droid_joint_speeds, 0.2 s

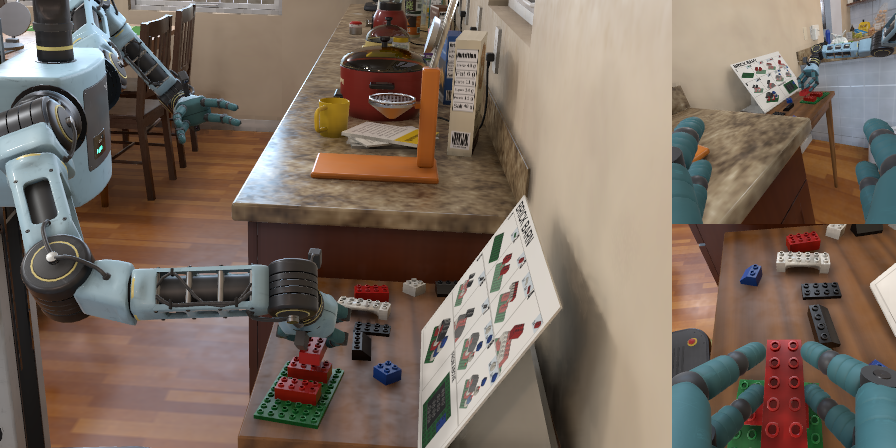R joints 21 55 -11 77 105 -85 10, 499 -342 83, 20 74 -64, 97 -26 0, 25, tips 18 -21 131, 19 20 131, -19 22 131, -19 -22 131. L joints 30 128 -80 120 23 79 117, 283 339 242, 42 -91 -7, -89 -40 -21, 112, tips 19 66 131, 19 -66 131, -19 -66 131, -19 66 131. Torso joints 631. Base. Camera 432 -1496 682, 7 94 -35, 100 -7 3

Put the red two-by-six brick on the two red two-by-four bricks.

[-0.01, 0.02, 0.06, -0.32, 0.03, -0.08, -0.26, 0.78, 0.000, 0.000, 0.000, 0.000, 0.000, 0.000, 0.000, -0.005, 0.004, 0.000, 0.000, 0.000, 0.00, 0.00, 0.00, 0.00, 0.00, 0.00, 0.00, 0.00, 0.000, 0.000, 0.000, 0.000, 0.000, 0.000, 0.000, 0.000, 0.000, 0.000, 0.000, 0.000, 0.000, 0.000, 0.000, 0.00]
